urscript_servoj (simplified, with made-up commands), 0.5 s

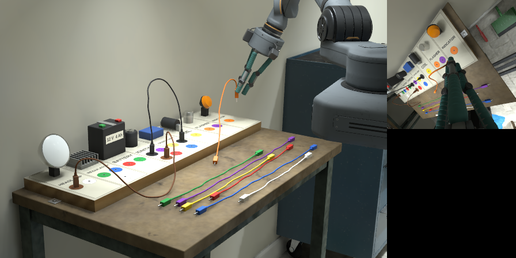R joints 46 6 53 80 22 53 -86, 555 -424 139, 41 16 -90, -7 -98 -20, 14. Torso joints 877. Base. Camera -179 1340 585, 44 -85 -29, -89 -46 1
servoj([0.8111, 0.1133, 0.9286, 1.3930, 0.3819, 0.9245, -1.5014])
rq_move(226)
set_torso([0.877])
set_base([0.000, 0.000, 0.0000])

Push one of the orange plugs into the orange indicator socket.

servoj([0.7979, 0.1033, 1.0384, 1.2955, 0.4244, 0.8946, -1.4927])
rq_move(254)
set_base([0.000, 0.000, 0.0001])
